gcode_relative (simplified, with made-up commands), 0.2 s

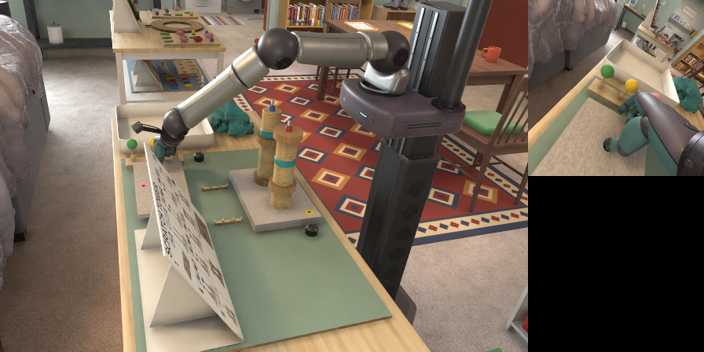R 692 -190 56, 17 -3 -98, 0 -100 3, 29, tips 15 15 125, 14 74 125, 7 45 63, -10 42 56, -22 42 51. Base. Camera 795 1062 773, -30 -81 -51, -95 31 8

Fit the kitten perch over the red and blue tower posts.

G91 G1 X-1.3 Y0.7 Z29.6 A0.0 B0.0 C0.0 S14.2
